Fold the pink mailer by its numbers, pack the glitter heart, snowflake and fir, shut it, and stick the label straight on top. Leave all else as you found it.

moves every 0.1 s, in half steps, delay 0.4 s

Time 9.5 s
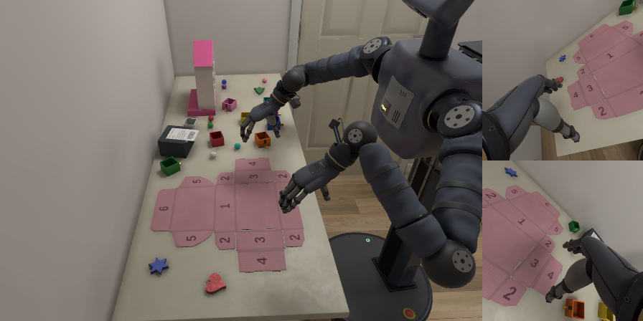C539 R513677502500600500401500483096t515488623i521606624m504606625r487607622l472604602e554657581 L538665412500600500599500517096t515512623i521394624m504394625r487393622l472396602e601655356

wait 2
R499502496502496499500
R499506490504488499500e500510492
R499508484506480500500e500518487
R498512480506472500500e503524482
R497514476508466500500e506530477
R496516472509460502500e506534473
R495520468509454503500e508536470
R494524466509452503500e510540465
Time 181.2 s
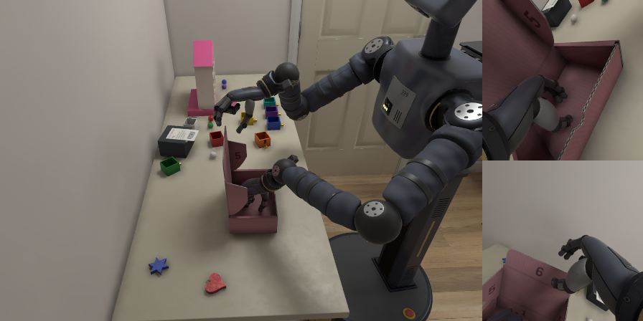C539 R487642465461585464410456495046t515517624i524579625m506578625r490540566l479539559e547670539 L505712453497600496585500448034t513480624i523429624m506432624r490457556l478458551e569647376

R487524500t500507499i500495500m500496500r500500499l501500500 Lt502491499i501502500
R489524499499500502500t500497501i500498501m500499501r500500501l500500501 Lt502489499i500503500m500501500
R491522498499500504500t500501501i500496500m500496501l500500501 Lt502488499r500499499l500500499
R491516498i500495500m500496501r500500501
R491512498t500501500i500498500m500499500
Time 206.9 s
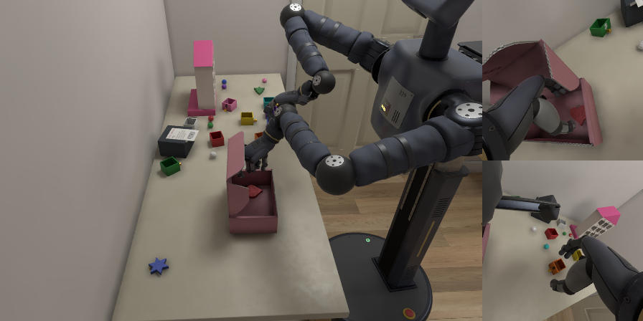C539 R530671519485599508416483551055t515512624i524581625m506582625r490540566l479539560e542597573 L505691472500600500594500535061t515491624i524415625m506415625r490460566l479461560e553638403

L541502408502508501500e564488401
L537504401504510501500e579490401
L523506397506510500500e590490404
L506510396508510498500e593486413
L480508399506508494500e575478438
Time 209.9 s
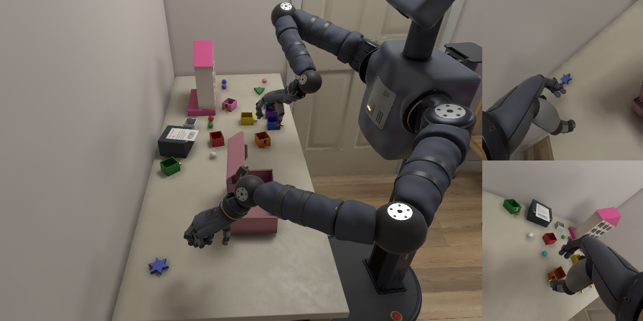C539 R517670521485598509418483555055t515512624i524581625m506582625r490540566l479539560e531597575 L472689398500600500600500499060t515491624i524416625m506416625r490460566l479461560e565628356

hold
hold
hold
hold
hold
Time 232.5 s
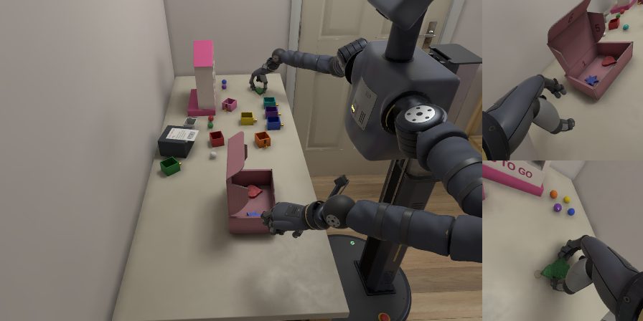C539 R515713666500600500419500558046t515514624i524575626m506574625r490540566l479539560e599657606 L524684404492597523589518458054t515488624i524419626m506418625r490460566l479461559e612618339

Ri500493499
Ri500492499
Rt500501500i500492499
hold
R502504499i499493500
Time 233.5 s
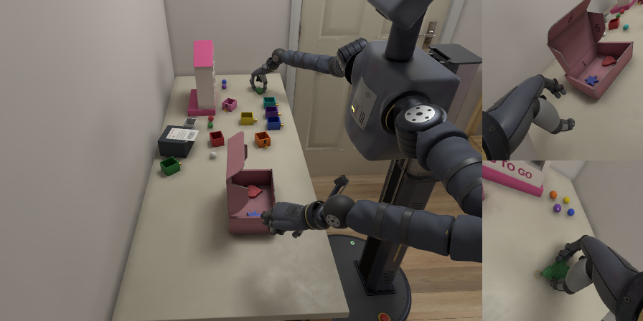C539 R515713666499600500419499558040t515513625i524563627m506574625r490540566l479539560e599657606 L524684404492597523589518458054t515488624i524419626m506418625r490460566l479461559e612618339

Rt501513499i498494497m500496499r500500498l500500499
Rt502518498i498491496m500494499r500500497l500500497
Rt502518498i498489496m500494499r500500497
Rr500500497l501500497
Rr500500497
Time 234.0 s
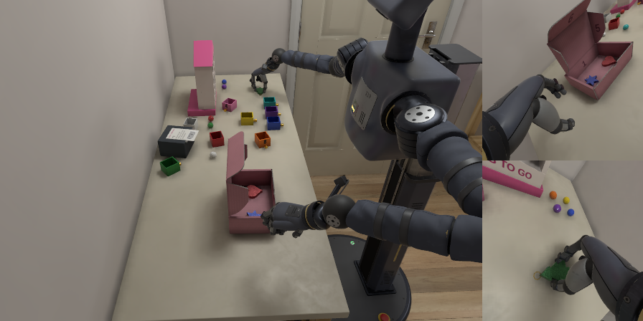C539 R515712666499600500419499558038t514513624i525559627m506573625r490540566l479539560e599657606 L524684404492597523589518458054t515488624i524419626m506418625r490460566l479461559e612618339

Ri497489496r500500497l501501498
Rr500500497l500500498
R502502499
R504482499r500501497l500500498
R503458495
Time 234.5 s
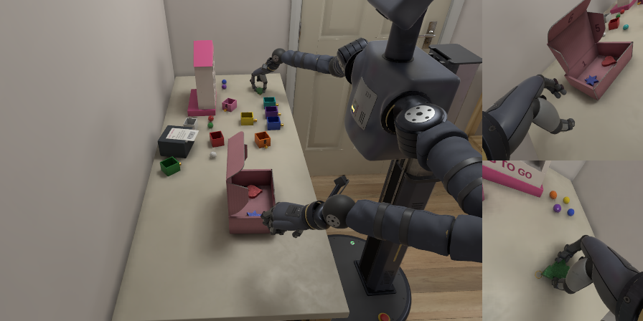C539 R515713666499600500419499558034t514516625i525560626m506571625r490540561l479540555e600657606 L524684404492597523589518458054t515488624i524419626m506418625r490460566l479461559e612618339

R498438486t503510499i498490497m500498500l500501498
R498432471500498500500r499501499e518488503
R493434450500496500500l500501499e521496500
R489444430499496498500t502511498m500498499r500501499l500501499e522500497
R487456414499494498500t502513498i497489496r500501499e519504494
R486466404500494500500t502515498i497488496m500497499r500502499e517506493
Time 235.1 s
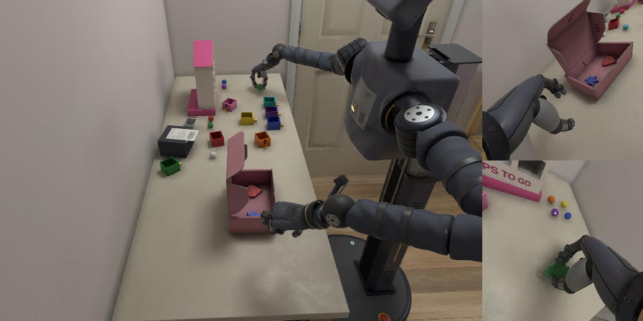C539 R515705665500600500419500558033t514516625i525559626m506570625r490541557l479540552e602655607 L524684404492597523589517458054t515488624i524419626m506418625r490460566l479461559e612618339

R482476399500494500500i497489496m500497499e513506494
R479484396498494501500e504502499
R478488394498492501500t503516498e498500501
R478492394499492498500e492502500
R480494393499492498500e486500502
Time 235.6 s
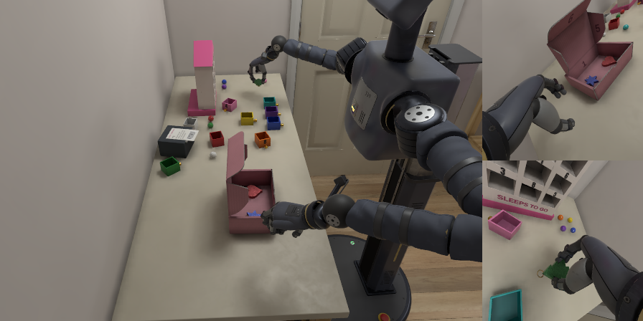C539 R512691645500600501416500555034t514516624i525560627m506570625r490543556l478542551e607655606 L524684404492597523589518458054t515488624i524419626m506418625r490460566l479461559e612618339

R480496393498492501500e485480513
R480500393498490501500e481448527
R481502395500490500500e469422536
R483502394500488500500e457410536
R486502391498488501500e442406530
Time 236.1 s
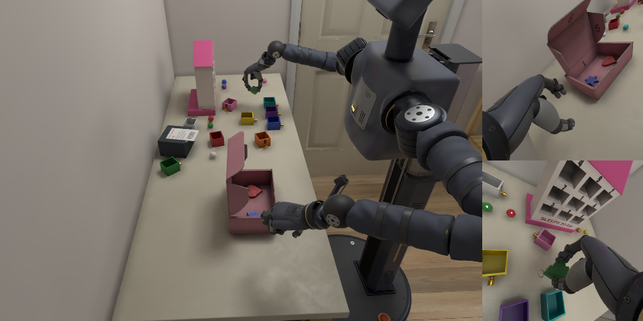C539 R506688617500600501413500549034t514516624i524560627m506570625r490543556l478542551e606656606 L524684404492597523589518458054t515488624i524419626m506418625r490460566l479461559e612618339

R492502392498486501500e433410520
R496502390498484499500e424418512
R500502391498482499500e415432501
R502504391498480501500e414446493
R503504393500478500500e412462485 Le499500498
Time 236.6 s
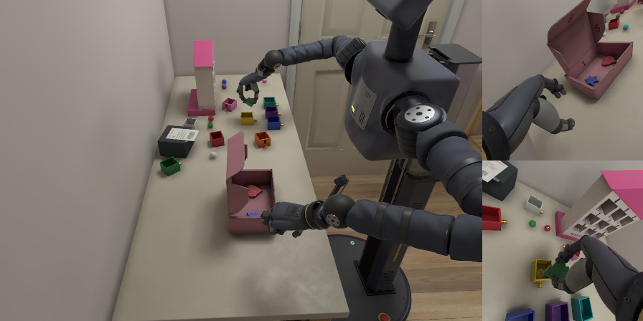C539 R501688589500600501408499540034t514516624i524560627m506570625r490543556l478542551e597636614 L524684404492597523589517458054t515488624i524419626m506418625r490460566l479461559e612618339

R503502393500476500500
R504502390498474501500e412490472 Le499500498
R507500391498472501500t503514498m500498499
R519500396499470498500t503510499i498490497m500499500
R528496400500470500500
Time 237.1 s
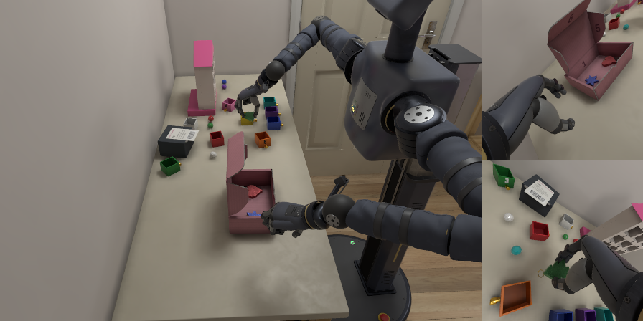C539 R500689559500600501403500524034t514516624i524560627m506570625r490543556l478542551e574619614 L524684404491597523589518458054t515488624i524419626m506418625r490460566l479461559e612618339

R539496402500470500500
R544494405498470501500
R546494409498472501500e431496446
R542496410500476500500e423496431
R537496409499482498500e419494420
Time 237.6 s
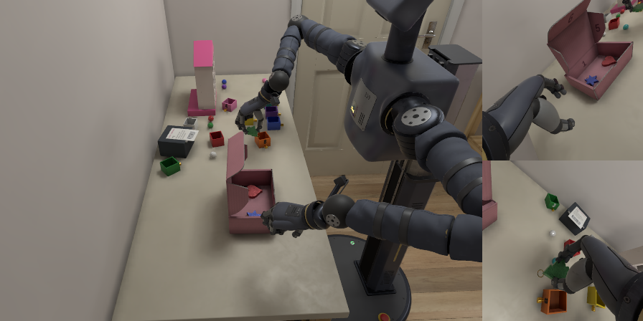C539 R504689531500600501400500498034t515516625i524561627m506570625r490543556l478542551e551616605 L524684404492597523589517458054t515488624i524419626m506418625r490460566l479461559e612618339

R535496410499488498500e420502407 Le500504500
R537496414500492500500t502512498e428508401
R537496416500492500500e438510398
R527494417498492501500e450506398
R517498419498494501500t502510499
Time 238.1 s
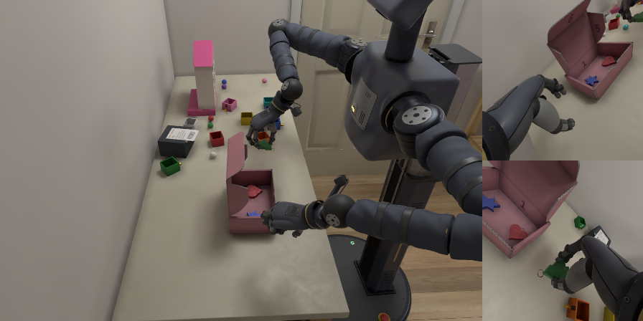C539 R515688505500600500403500474034t515516625i524561627m506570625r490543556l478542551e530615589 L524683404491597523589518458054t515488624i524419626m506418625r490460566l479461559e612617339

R503500422500492500500
R489502424500490500500
R477504430500488500500e487500443
R470506436500490500500e490496453
R466508441498492501500t502512498i498489496e494500458
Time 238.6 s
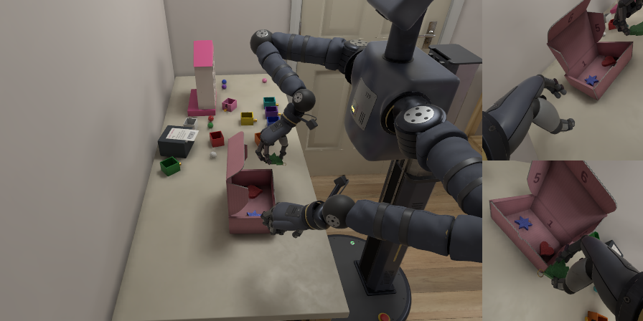C539 R522687482500600500405500468034t515516624i524561627m506570625r490543556l478542551e514617562 L524684404492597523589517458054t515488624i524419626m506418625r490460566l479461559e612618339

R463510446498492501500t502513498m500498499
R463520455t502512499i498490497
R466530464t502513498i498489496
R472538475t503515498m500498499
R476542482i498488496m500497499
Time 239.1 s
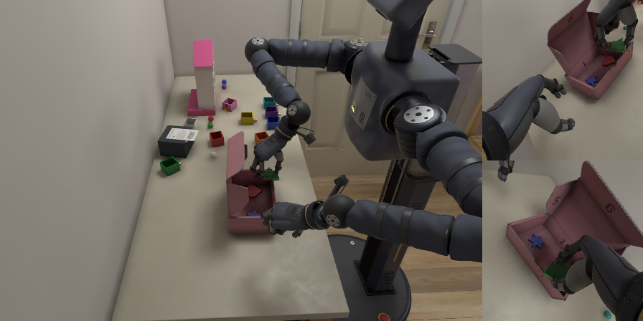C539 R516689464500600500409500459034t514516624i524560627m506570625r490543556l478542551e510618547 L524684404492597523589518458054t515488624i524419626m506418625r490460566l479461559e612618339

R482544489t502511499i498490497m501500500
R488542495e501520489
R494540500
R498538499m500499500
R500534500
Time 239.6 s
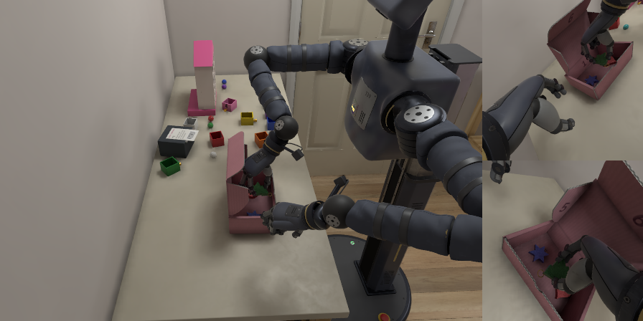C539 R507697455500600500410500457033t514516624i525560626m506569624r490543556l478542551e509623540 L524684404492597523589518458054t515488624i524419626m506418625r490460566l479461559e612618339

R498530501
R498526501
R500524500
R500514500
hold
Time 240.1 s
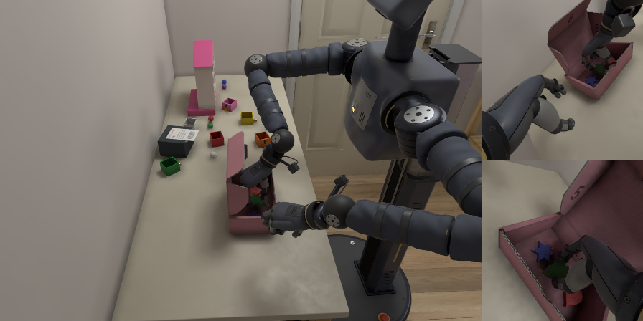C539 R505708454500600500410500457034t514516624i525560627m506570625r490543556l478542551e510630538 L524684404492597523589518458054t515488624i524419626m506418625r490460566l479461559e612618339

Rt504513498m500498499
Rt504515498i497489496
Rt504516497i497488496m500497499
R500500500500500500500
hold
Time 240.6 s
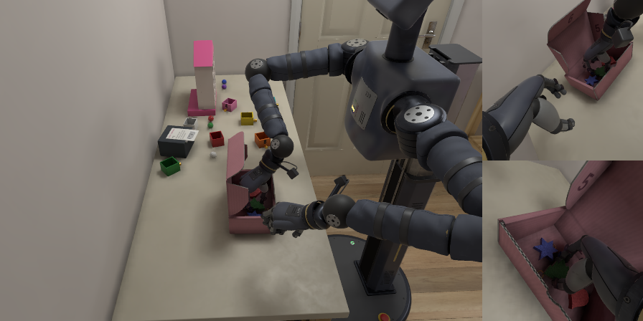C539 R505712454499600500410499457034t514516624i525560626m506570625r490543556l478542551e510633538 L524684404491597523589518458054t515488624i524419626m506418625r490460566l479461559e612618339

hold
hold
Rt503513499i498489497m500498500
Rt501505500i499496499m500499500
Rt500499500i500501500m500501500
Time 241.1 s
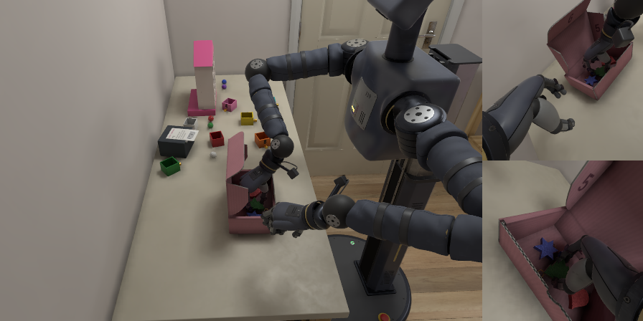C539 R505712454499600499410499457033t515516624i525560627m506569624r490543556l478542551e510633538 L524684404492597523589518458054t515488624i524419626m506418625r490460566l479461559e612618339

Rt500498500i500502500m500502500
Rt500497500i500503500m500503500
Rt500497500i499504500m500504500
Rt501491499i501516498m500512500r500498504l500499503
Ri499524497m501514500r500499503
Rt500496500i498522497m501512500r500498506l501498506
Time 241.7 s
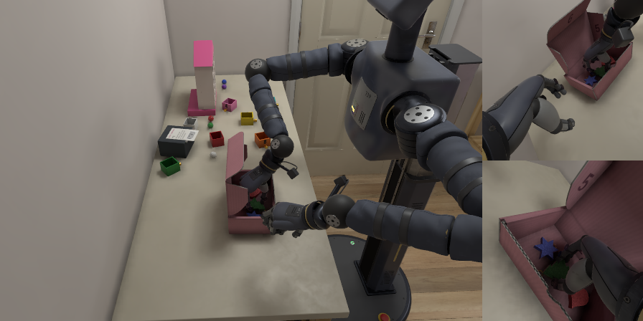C539 R505712454499600499410499457037t514514624i525561627m506571625r490543556l478542551e510633538 L524684404492597523589518458054t515488624i524419626m506418625r490460566l479461559e612618339

Rt500502501i498508500m500502501r500499504l501499504
Rt500505500i500498501m500496500r500500504l500500503
Rt500505500m500495500r500500502l500500502
Rr500500502
Rl501500501
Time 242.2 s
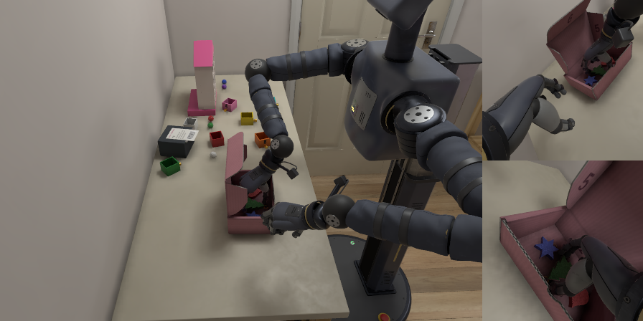C539 R505712454499600500410499457065t515505624i524585624m507586625r490542560l478540554e510633538 L524684404492597523589518458054t515488624i524419626m506418625r490460566l479461559e612618339

Ri500499500r500500502l501500501 L500500500
R501488502r500499501
R501474502502500499500r500499501
R501464502l500500501
R501460502
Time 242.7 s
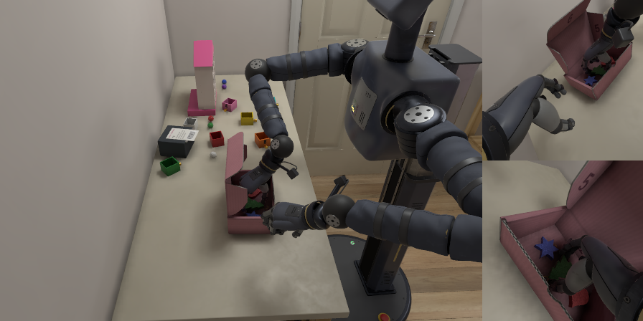C539 R505712454499600500410499457057t515511624i524583625m506582625r490541564l478539558e510633538 L524684404492597523589518458054t515488624i524419626m506418625r490460566l479461559e612618339

R501460502
R500460500e497468503
R500462500
R500460500
R500460500
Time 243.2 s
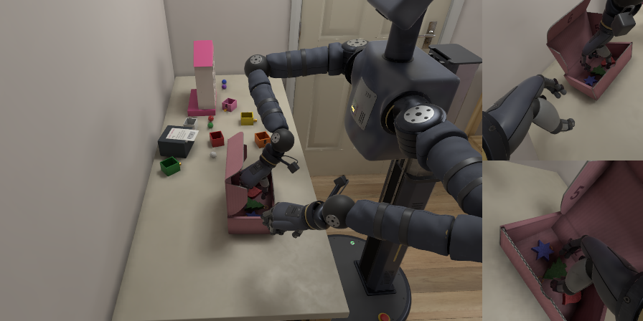C539 R505705454500600500410500457056t515511624i524582625m506582625r490540566l479539560e510629539 L524684404492597523589518458054t515488624i524419626m506418625r490460566l479461559e612618339

R500462500
R500474500
hold
hold
hold
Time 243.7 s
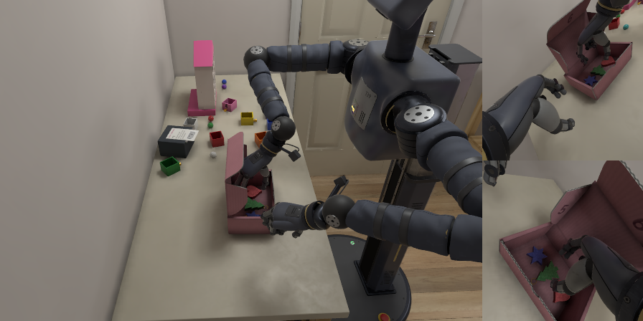C539 R505694454500600500410500457056t515511624i524582625m506582625r490540566l479539560e509622540 L524684404492597523589518458054t515488624i524419626m506418625r490460566l479461559e612618339

Lt502499500i500498500
Lt524486500i500489499m501492501r500501503
Lt548464489i502466492m500476501r499495528l500501510
Lt550443472i502451480m499445489r495458553l494486536
Lt525433457i502457476m498443479r493413538l483447541
Lt492442460i501474481m498460477r493404499l479421514
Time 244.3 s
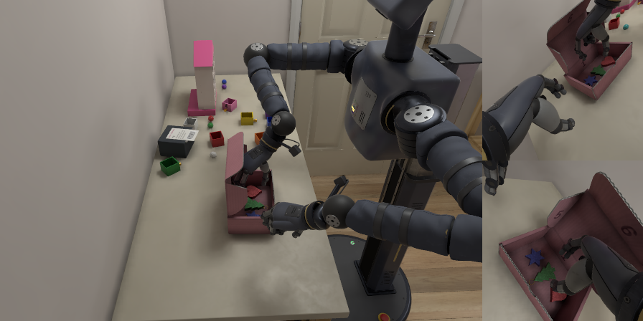C539 R505691454500600500410500457056t515511624i524582625m506582625r490540566l479539560e509620541 L524684404492597523589518458054t515488625i524418626m506418625r490460566l479461559e612618339

Lt487468476i501488489m499483486r498444482l484438491
Lt492488491i499497498m500495495l495472486
Lt500504504i494516515m500514511r501504503l500494495
Lt495518512i490548529m499560523r502533516l503514509
Lt483531513i492577525m500596496r505580504l510553512
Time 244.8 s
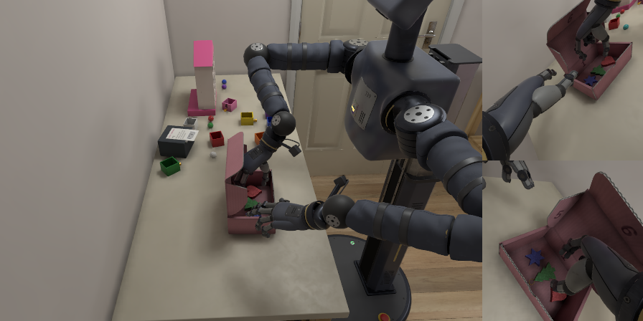C539 R505691454500600500410500457056t515511624i524582625m506582625r490540566l479539560e509620541 L524684404492597523589517458038t570411584i527361602m505353608r483379616l463410604e612618339

Lt468540503i496570510m502584459r506586467l517574484
Lt468539493i500545498m504543454r505555447l515557460
Lt472541491i501520496l511522460
Lt472542490r501502485l503503481
Lt474540491i500509498m500501495
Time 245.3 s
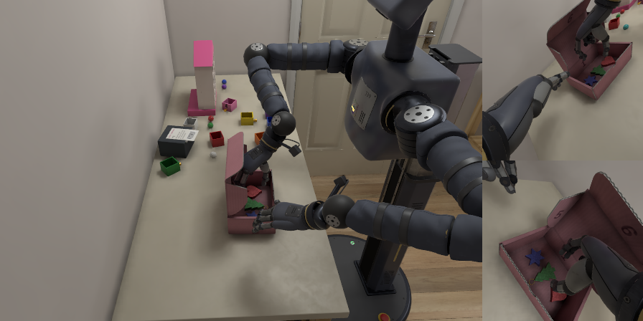C539 R505691454500600500410500457056t515511624i524582625m506582625r490540566l479539560e509620541 L524684404492597523589517458000t555414590i517405627m502413624r485404620l462405603e612618339

Re501510502 Lt475541490i499507498m500500496
Re503550518 Lt474542490i498507498
Re510588520 Lt488544484
Re517600520 Lt490529496i498499500
Re523602514 Lt496508498
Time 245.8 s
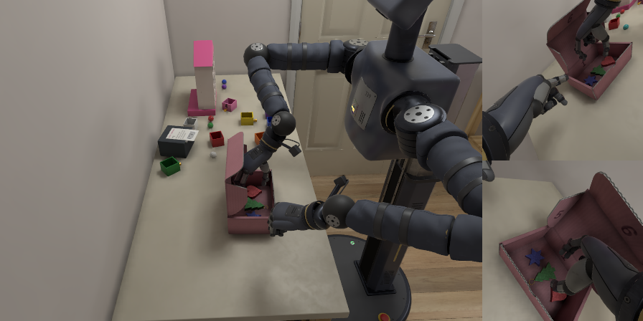C539 R505691454500600500410500457056t515511624i524582625m506582625r490540566l479539560e509620541 L524684404492597523589518458000t552413591i516442627m506456577r490460567l478462560e612618339

Re530600508 Lt498505499i499504499
Re536598502 Lt498504499i499504499
Re540594494 Lt497502500
Re547592488 Li499501499
Re551588482 Lt498500500
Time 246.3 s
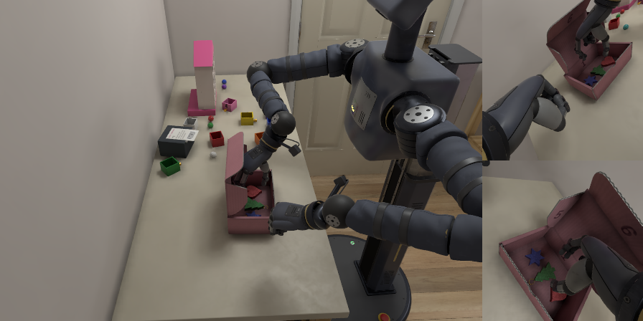C539 R505691454500600500410500457056t515511624i524582625m506582625r490540566l479539560e513641545 L524684404492597523589517458000t526453581i516448626m506456574r490460567l478462560e612618339

Re556582477 Lt498500500i499500500
Re560578469
Re564572464 Li500501500
Re567566459 Lt499500500
Re572560453
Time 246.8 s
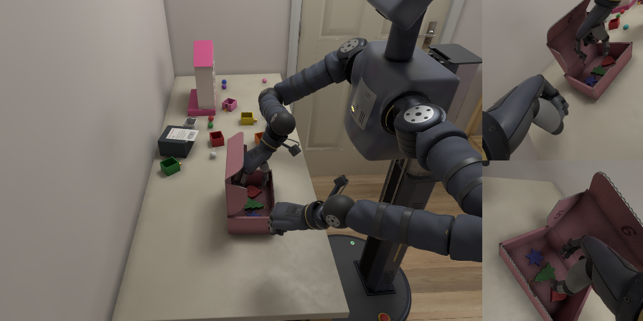C539 R505691454500600500410500457056t515511624i524582625m506582625r490540566l479539560e524666543 L524684404492597523589518458000t523456580i517452624m506456574r490460567l478462560e612618339

Re574554448
Re575546444
Re576538439
Re560524450
hold
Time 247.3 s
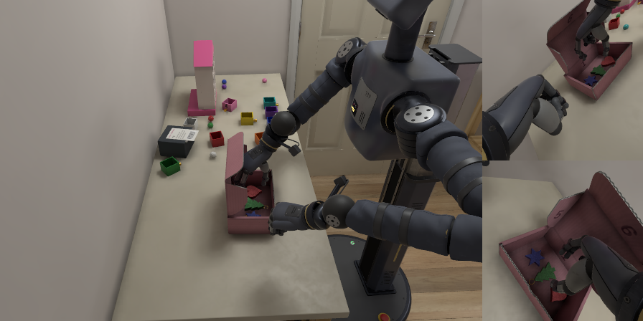C539 R505691454500600500410500457056t515511624i524582625m507582625r490540566l479539560e541684532 L524684404492597523589517458000t521456580i517452625m506456574r490460567l478462560e612618339

hold
hold
R517476501t500494500i500507500m500507500e480492504
R534454502499502498500t500489500i500511500m500511500e462482505
R526464503t500491500e470484505
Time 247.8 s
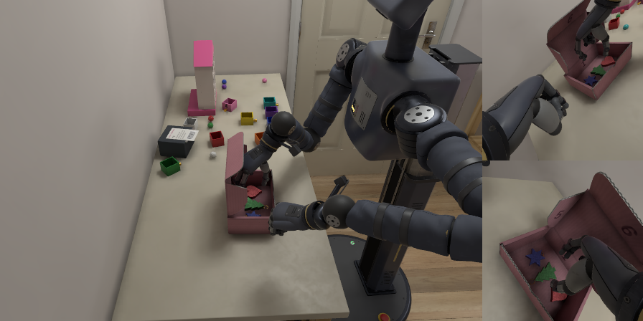C539 R505691454500600500410500457056t515511624i524582625m507582625r490540566l479539560e557693520 L524684404491597523589518458000t521456580i517452625m506456574r490460567l478462560e612618339

R509488502e488494502
hold
hold
hold
Rt500498500i499502500m500501500r500500501
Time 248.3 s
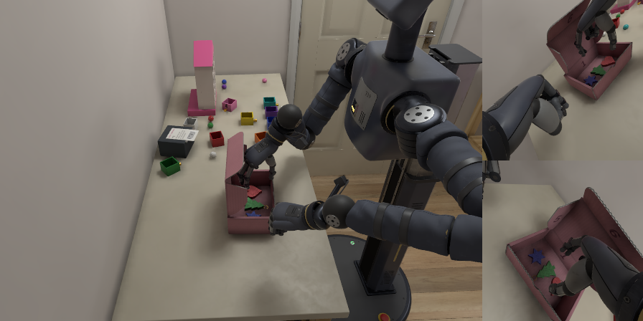C539 R510685454500600500409500458075t515502624i524592625m507592625r490540566l479539560e552690521 L524684404491597523589518458000t521456580i517452625m506456574r490460567l478462560e612618339

Rt500494500i499506500m499505500r500498512l500499504
Rt500491500i498510500m498509501r498512541l501500525
Rt501490499i498509499m498511500r497546553l497523545
Ri498505499m498508500r497564538l492558538
Rr499551512l492561514
Ri500503499r501521499l497535497
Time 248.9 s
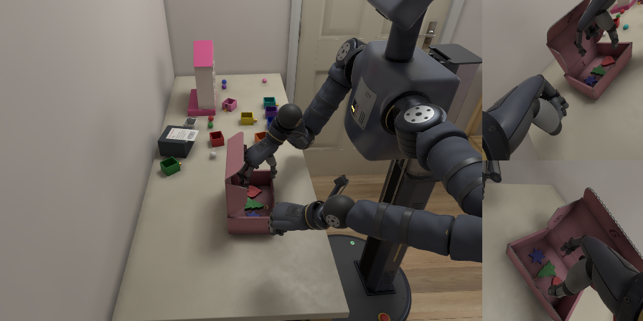C539 R510685454501600500409501458082t515498624i523596625m506595625r490539570l479539561e552690521 L524684404492597523589518458000t521456580i517452625m506456574r490460567l478462560e612618339

Rr501509498l501512495
R504494499t500503501i500496501m500496500r500498499l501497502 L499500502502502499500
R519472501t500511501i500488501m500488500r500494500e477486499 L490498516508512506500
R531448499r500494500e444466507 L483496526512522511500
R527448494498500501500t500506501i500501500m500501500r500497500l500501500e386420543 L484498524510520512500
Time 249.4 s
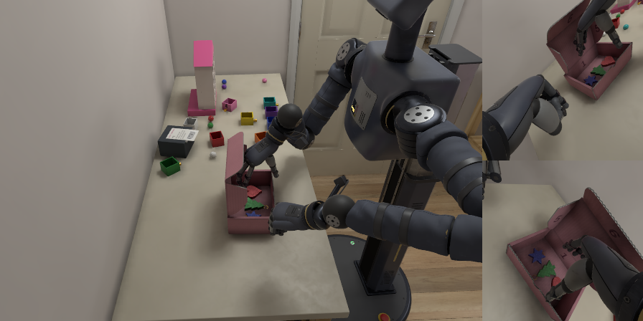C539 R510685454501600500409501458096t515488623i521605625m504606625r487602622l471598605e552690521 L524684404492597523589518458000t521456580i517452625m506456574r490460567l478462560e612618339

R518470503499502498500t500520501i500494501m500497500r500495500l500499500e363388571 L490498516507514508500
R510482514503504495500t500508501i500496500m500497500r500496500e405410552 L495500510506510505500
R509482510501504496500t500521499i500487500m500491500e455448516 L495500510506510505500
R513478500t502532494i500482499m500488499e473464502 L496500507506508505500
R513476500499502498500t500493499i500504499m500499500e471460502 L495500506506508505500
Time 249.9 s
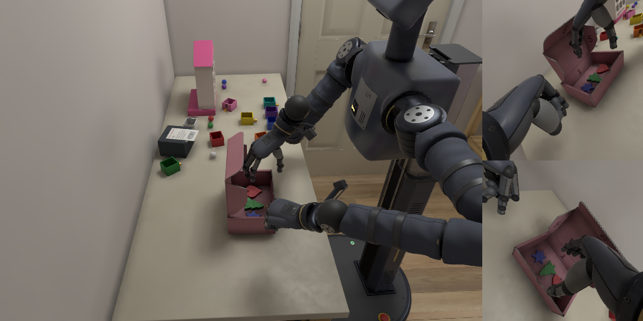C539 R515676453500600499409499458082t516498625i521596626m504596626r488598622l472596607e539682524 L521683408489595530582526450000t521456580i517452625m506456574r490460567l478462560e609620339

R511474503501502498500t499476500i500512499m500505500l500498501e466448504 L494500508506510505500
R518454505501506496500i500513499e445404504 L489502518507516508500
R529426506500508494500e435356499 L485502526512526513500
R531406507501512489500l500501500e444340496 L481506529515530516500
R528398508500516487500e463346496 L477508528518532518500
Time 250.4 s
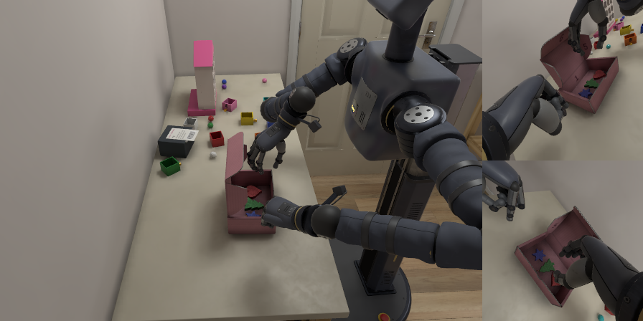C539 R518671455502600500408502460040t516528624i521580627m504586625r488594622l472595607e523665531 L520683411488593536577532444000t521456580i517452625m506456574r490460567l478462560e606621339

R514396511502520485500l500502499e478358504 L476514530518532518500
R498398513501522483500e493370511 L476520532518530518500e449554511
R493430511500516487500e500414513 L484516524512520511500e469546509
R497470505
hold
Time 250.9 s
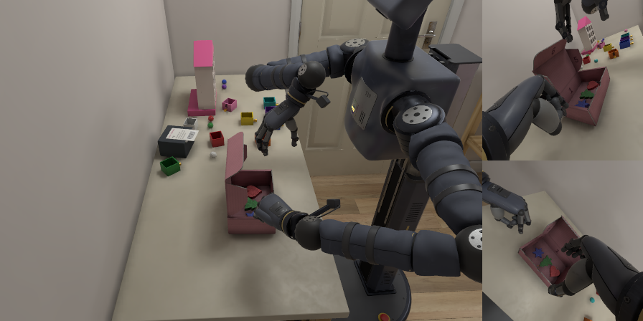C539 R525652456508600500405508469077t515501625i521593626m504593625r488594622l472594607e510631531 L516684417488586549558546433000t521456580i517452625m506456574r490460567l478462560e597626339

hold
hold
hold
hold
L501500502e505514503
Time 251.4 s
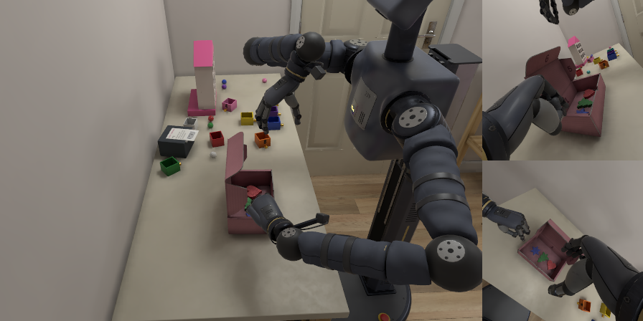C539 R525637458516599499403516480077t515500625i521593626m504593625r488594622l473592608e509612533 L512687422489580558544557430000t521456580i517452625m506456574r490460567l478462560e590634341

Le511522503
Le512528505
Le514532506
Le514530506
Le513532509
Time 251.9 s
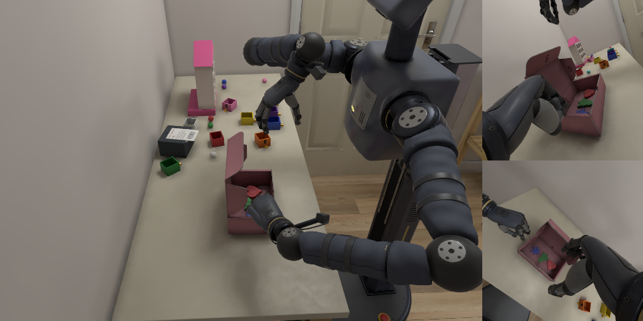C539 R525637458516599499403516480077t515500625i521593626m504593625r488594622l473592608e509612533 L512687423489581558544557430000t521456580i517452625m506456574r490460567l478462560e590635341

L500500500e514536511
Le514540512
Le515544514
Le516548518
Le516554524
